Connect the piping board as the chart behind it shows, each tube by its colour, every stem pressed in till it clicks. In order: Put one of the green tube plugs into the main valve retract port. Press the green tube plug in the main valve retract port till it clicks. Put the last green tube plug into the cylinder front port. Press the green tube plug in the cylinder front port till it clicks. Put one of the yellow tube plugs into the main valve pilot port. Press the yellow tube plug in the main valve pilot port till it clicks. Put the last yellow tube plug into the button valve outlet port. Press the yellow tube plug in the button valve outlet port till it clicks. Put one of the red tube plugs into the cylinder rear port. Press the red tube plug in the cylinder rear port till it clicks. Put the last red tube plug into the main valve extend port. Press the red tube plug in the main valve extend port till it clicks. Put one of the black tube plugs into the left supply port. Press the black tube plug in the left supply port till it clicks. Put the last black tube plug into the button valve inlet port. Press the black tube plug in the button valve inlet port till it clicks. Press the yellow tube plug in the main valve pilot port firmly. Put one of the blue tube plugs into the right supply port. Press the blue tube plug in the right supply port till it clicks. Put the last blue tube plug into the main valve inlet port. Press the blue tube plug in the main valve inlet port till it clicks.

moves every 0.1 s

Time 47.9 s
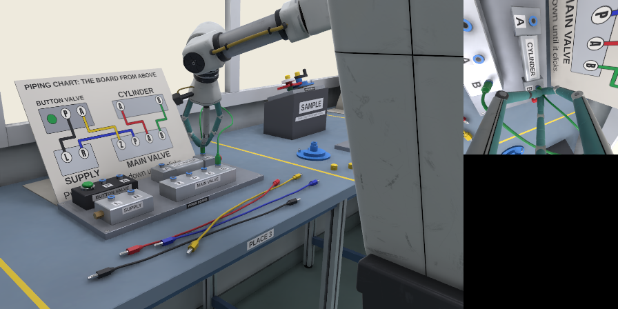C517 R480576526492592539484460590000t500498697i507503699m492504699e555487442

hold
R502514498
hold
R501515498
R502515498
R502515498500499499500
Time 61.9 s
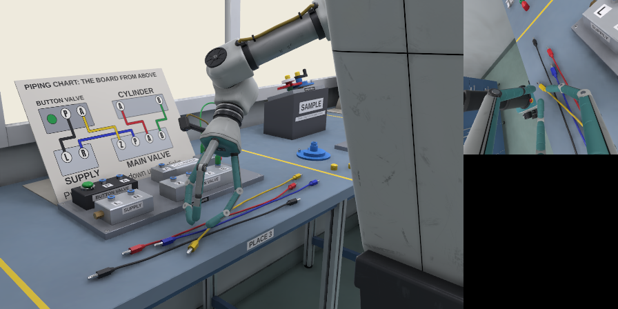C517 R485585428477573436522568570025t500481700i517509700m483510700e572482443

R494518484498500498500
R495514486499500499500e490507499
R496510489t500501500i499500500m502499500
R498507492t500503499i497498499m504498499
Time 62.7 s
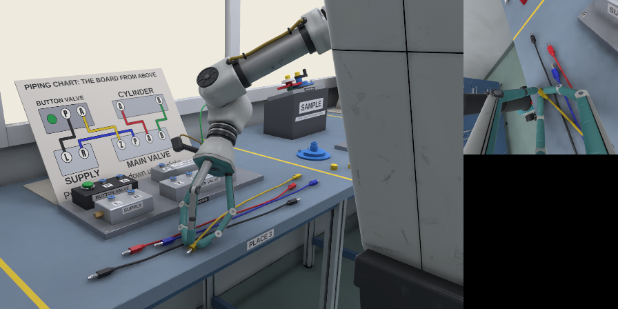C517 R483593423478572434523569568014t500486699i512506698m489506699e567485443

Rt500512495i485492493m516492493
R500500499t500517493i477488489m523488489
Rt500512494i476490489m523489489
Rt500510496m524490489
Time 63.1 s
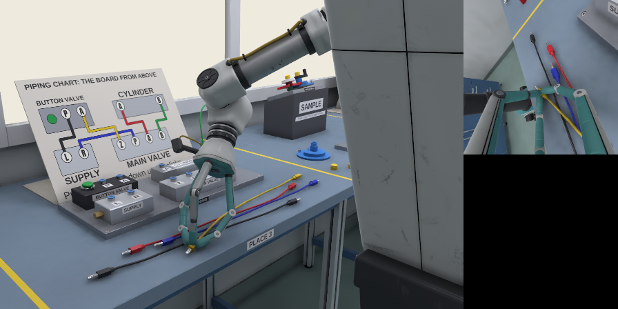C517 R482593423478572434523569568002t500496694i509502697m492501697e567486443

hold
hold
R499487501
R498476505501500500500
R496467511507497501500
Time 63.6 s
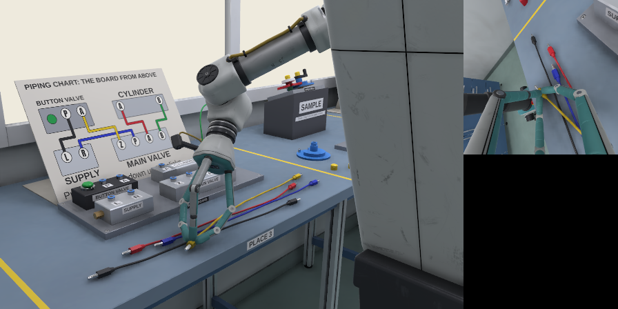C517 R482590424478572435523569568001t500497694i509502697m492501697e568484443

R495466514513494502500
R493469515518492502500e504465500
R493475514521491503500
R494480513522490503500
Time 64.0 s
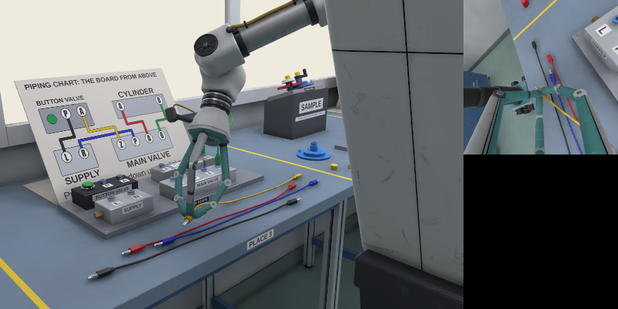C517 R480581430480582447515556581001t500497694i509502697m492501697e570474443

R495482513523490503500
R495483513523490503500
R494484514523490503500e507484498
R494486514523490503500e509488498
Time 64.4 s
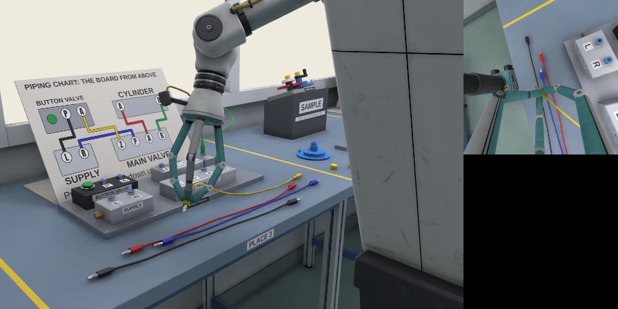C517 R479576436482593468503533594001t500497694i509502697m492501697e571464443

R494487514523490503500e510495499
R495488514523490503500e510500500
R494489514523490503500e510502500
R494490515523490504500e510505500
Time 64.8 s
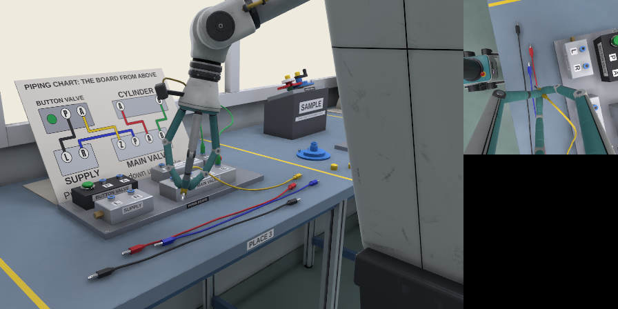C517 R477573443482598491491507599001t500497694i509502697m492501697e574463442

R494491515523490504500e511508501
R495490516523490504500e510508500
R495491515523490504500e511511501
R495494515523491503500e510518502
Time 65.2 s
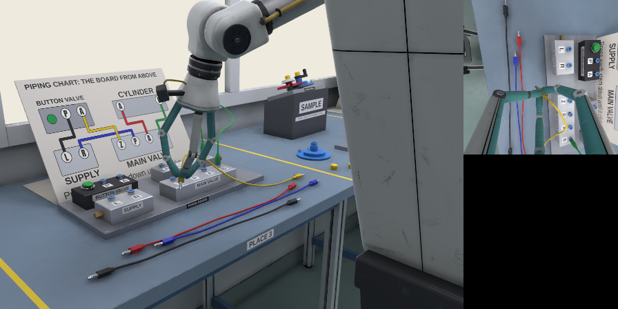C517 R475570451477596515479481596001t500497694i509502697m492501697e576465442

R494493516523491503500
R495494517523491503500
R495494517523490504500
R495497517523490504500e513526500
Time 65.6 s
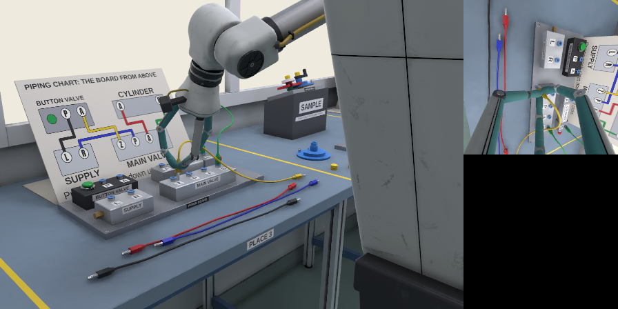C517 R473568458471589536471456585001t500497694i509502697m492501697e578470443

R495498518523490504500e511528500
R495499520523490503500
R494500523522490503500e509527499
R492502527519492503500e509529498
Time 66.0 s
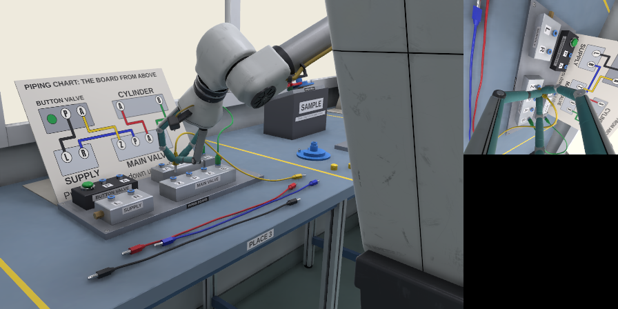C517 R470567467463576554464435567001t500497694i509502697m492501697e581479443

R492507528514494502500e506526498
R494511524509496502500e502516499
R495513516e499512499
R497510508
